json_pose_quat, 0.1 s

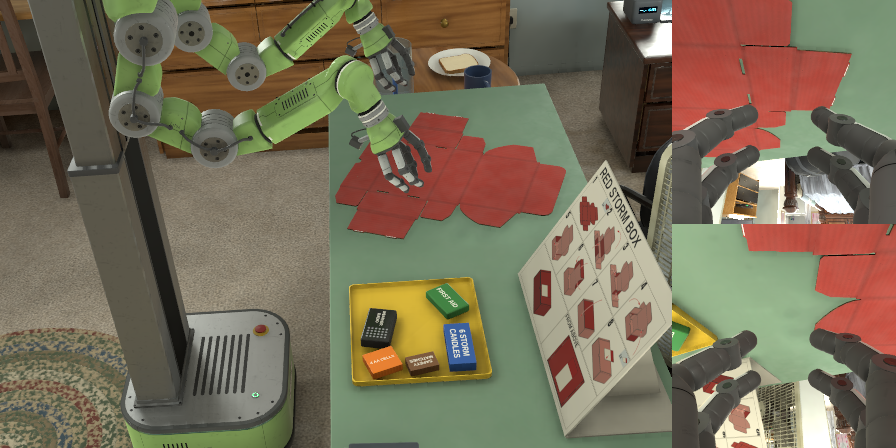R 584 -220 143, 49 -20 -85, 38 92 0, 40, tips 18 -28 147, 18 28 147, -18 28 147, -18 -28 147. L 585 221 147, 48 -21 -85, 38 92 -1, 40, tips 18 28 147, 18 -28 147, -18 -28 147, -18 28 147. Base. Camera 477 -1773 1172, -4 81 -59, 100 -1 -8
{"right": {"position": [0.584, -0.220, 0.143], "rotation": [0.270, 0.188, 0.943, -0.053], "gripper": 0.040, "thumb": [0.018, -0.028, 0.147], "index": [0.018, 0.028, 0.147], "middle": [-0.018, 0.028, 0.147], "ring": [-0.018, -0.028, 0.147]}, "left": {"position": [0.585, 0.221, 0.147], "rotation": [0.268, 0.188, 0.943, -0.056], "gripper": 0.040, "thumb": [0.018, 0.028, 0.147], "index": [0.018, -0.028, 0.147], "middle": [-0.018, -0.028, 0.147], "ring": [-0.018, 0.028, 0.147]}, "base": [0.000, 0.000, 0.000]}

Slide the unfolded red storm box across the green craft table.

{"right": {"position": [0.584, -0.221, 0.126], "rotation": [0.270, 0.188, 0.943, -0.052]}, "left": {"position": [0.585, 0.220, 0.131], "thumb": [0.018, 0.029, 0.147]}}
